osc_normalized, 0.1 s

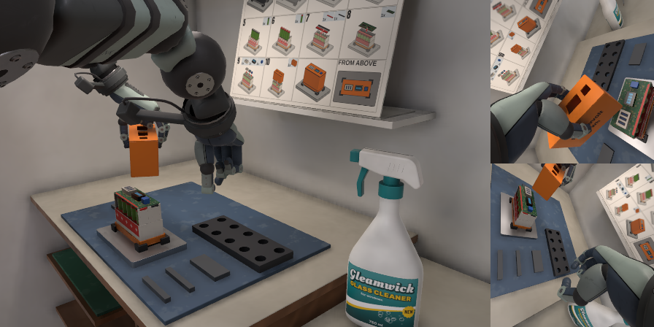R 476 -194 178, 0 0 -100, 76 65 0, 11, tips 15 23 90, 15 57 92, 5 36 62, -8 34 55. L 491 103 192, -2 7 -100, -94 35 5, 47, tips 13 -9 104, 20 -68 105, 6 -69 105, -8 -36 46. Base. Camera 192 -672 378, 55 79 -28, 81 -58 -2

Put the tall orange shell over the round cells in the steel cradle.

[0.000, 0.000, 0.000, 0.000, 0.000, 0.000, 0.71, 0.000, 0.000, 0.000, 0.000, 0.000, 0.000, 0.000, 0.000, 0.000, 0.000, 0.000, 0.000, -0.054, -0.072, 0.016, 0.002, 0.006, 0.106, 0.20, 0.000, 0.000, 0.000, 0.000, 0.000, 0.000, 0.000, 0.000, 0.000, 0.000, 0.000, 0.000, 0.000, 0.000, 0.000]
